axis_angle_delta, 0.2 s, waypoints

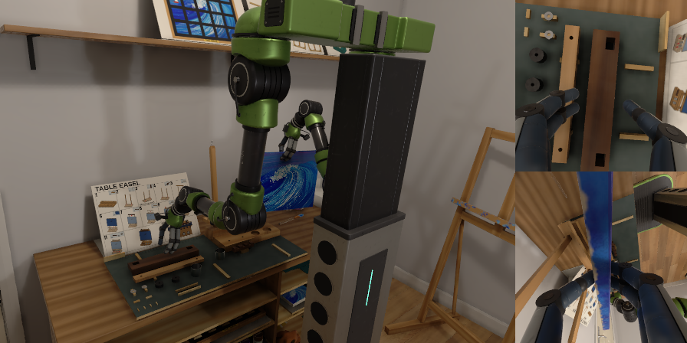R 462 -229 400, 7 32 -94, -97 25 2, 9, tips 0 -13 144, 12 13 146, -12 13 146. L 524 289 86, 0 34 -94, 100 0 0, 62, tips 0 40 146, 12 -39 147, -12 -39 147. Base. Camera -619 762 773, 75 -59 -29, -61 -79 6

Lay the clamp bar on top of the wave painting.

right position: 4.0 5.9 0.8; rotation: 0.09 0.09 0.99 6.0; gripper: 0.0; thumb: 0.0 2.2 -1.1; index: 0.0 -2.2 -1.1; middle: 0.0 -2.2 -1.1
left position: 0.0 0.0 0.0; gripper: 6.2; index: 0.0 0.0 0.0; middle: 0.0 0.0 0.0
